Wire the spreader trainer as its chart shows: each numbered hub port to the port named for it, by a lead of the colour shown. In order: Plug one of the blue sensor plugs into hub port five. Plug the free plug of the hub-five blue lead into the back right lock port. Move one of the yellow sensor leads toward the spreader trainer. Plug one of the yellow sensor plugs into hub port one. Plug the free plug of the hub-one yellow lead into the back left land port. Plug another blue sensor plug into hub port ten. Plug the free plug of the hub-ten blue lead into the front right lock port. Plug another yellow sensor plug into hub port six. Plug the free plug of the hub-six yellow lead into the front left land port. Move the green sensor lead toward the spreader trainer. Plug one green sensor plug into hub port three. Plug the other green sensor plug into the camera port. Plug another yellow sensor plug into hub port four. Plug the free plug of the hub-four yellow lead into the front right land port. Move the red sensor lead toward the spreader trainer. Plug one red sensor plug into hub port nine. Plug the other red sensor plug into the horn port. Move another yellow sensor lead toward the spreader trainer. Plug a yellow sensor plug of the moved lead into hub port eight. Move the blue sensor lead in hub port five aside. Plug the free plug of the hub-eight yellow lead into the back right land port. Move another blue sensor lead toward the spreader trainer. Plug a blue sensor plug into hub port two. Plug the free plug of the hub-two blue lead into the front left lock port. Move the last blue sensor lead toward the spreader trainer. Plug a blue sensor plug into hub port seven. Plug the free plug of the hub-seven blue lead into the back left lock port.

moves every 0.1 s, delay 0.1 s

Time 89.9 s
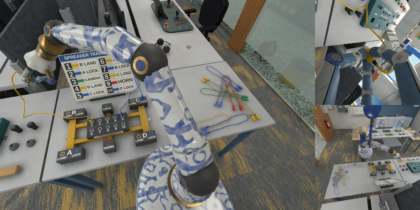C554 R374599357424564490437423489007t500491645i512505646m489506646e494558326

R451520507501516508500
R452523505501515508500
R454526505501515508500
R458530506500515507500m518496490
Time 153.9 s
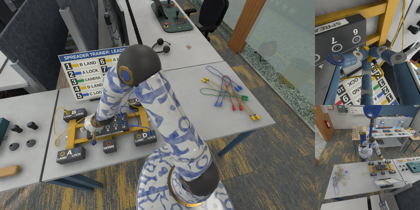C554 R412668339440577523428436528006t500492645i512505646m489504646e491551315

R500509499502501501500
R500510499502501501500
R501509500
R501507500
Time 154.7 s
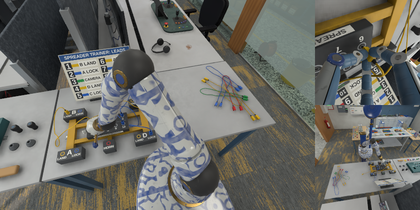C554 R412674339439575525430434527005t500493644i512505646m489504646e487555317

R500503500
hold
hold
R500504499t500503499i475493484m526494484
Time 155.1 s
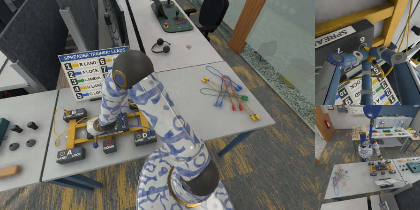C554 R412674339439575525430434527005t500493644i511505646m488504646e486555317

R500506499t500507497i471490480m530491480
R500507500t500508497i470490479m531491479
R500508500t500507497i471490480m530491480
R500509500t500506497i471490480
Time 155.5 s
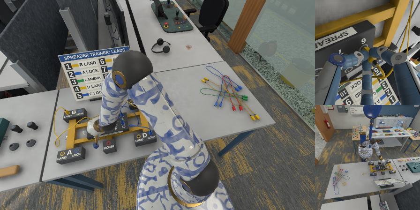C554 R412675339439575525430434527004t500495644i511505646m489505646e486556317

R499510500t500505497
hold
Rt500511492i476486483m525487483
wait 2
R499503500t500510494i475487483
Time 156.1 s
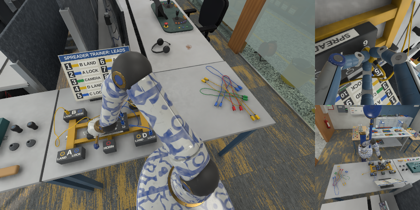C554 R412677339439575526430434527003t500496642i511505646m489505646e485557318

R499501500
R499499500
R499498500
hold
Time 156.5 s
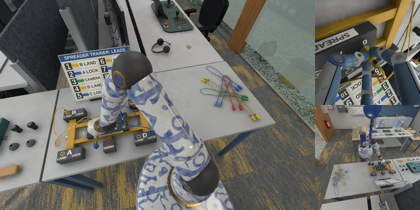C554 R412676339439576525430434528003t500495643i512504646m489504646e486556317

hold
R500499500t500509495i480492488m520492488
Rt500503499i493497497m507497497
Rt500499500i501500500m499500500
Rt500499500i501501500m499501500
Rt500498499i501501499m499501499
Rt500498499i501501499m499501499
Rt500493501i504504500m496504500
Rt500490502i504505500m496505500
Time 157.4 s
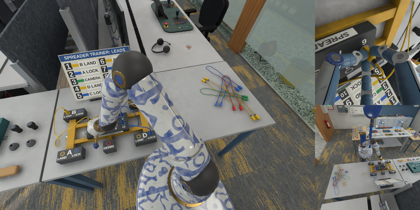C554 R412676339439576525430434528009t500492643i514505646m486505646e486556317

Rt500491502i503504500m497504500
Rt500494502i501502500m499502500
R501499499
R505493498t500498501
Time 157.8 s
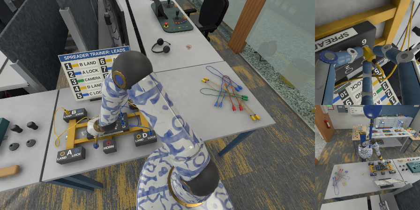C554 R412676339439576525430434528022t500482645i518509646m483509646e486556317

R510487496t500498501
R513483495
R514480495
R514469495
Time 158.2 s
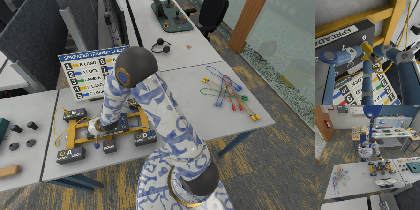C554 R415671337439575525430434528024t500480647i518510646m483510646e490552315

R514459496
R519455499
R525456503
R531461508
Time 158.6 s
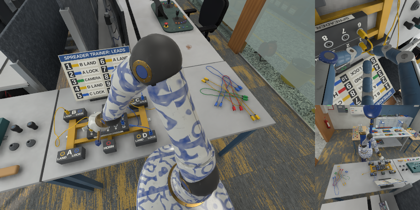C554 R422655336439575525430434528024t500480647i518510646m483510646e502540307

R534468512
R531476512500500500500
R524483510
R512491506500500500500
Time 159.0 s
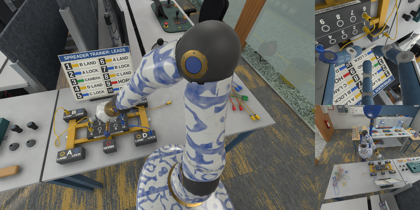C554 R436641339440576526430434528024t500480647i518510646m483510646e522533301

R503497503
hold
hold
hold
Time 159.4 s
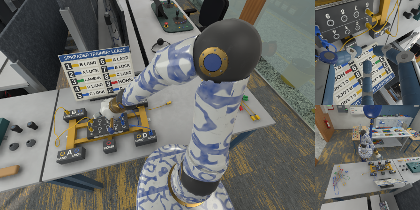C554 R439639341440576526430435528024t500480647i518510646m483510646e527532301

R499500500500499499500
R498503499500497497500
R496506498500494493500
R495511497500490489500
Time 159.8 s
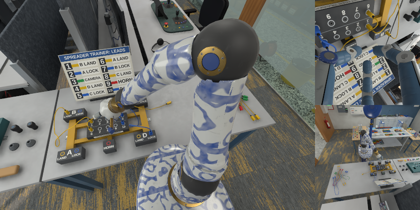C554 R438640341441578524427437525024t500480647i518510646m483510646e526533301

R495514497501487485500
R497517498502485482500
R499519500503484478500
R502520503504483474500
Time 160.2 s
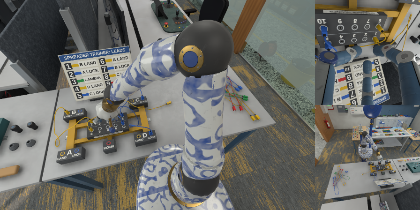C554 R437647339457589515411456508024t500480647i518510646m483510646e520535306

R505518507506482471500e463513508
R507514511508482469500e458513502
R509508515510483468500e456514496
R524503525509488465500e459515494
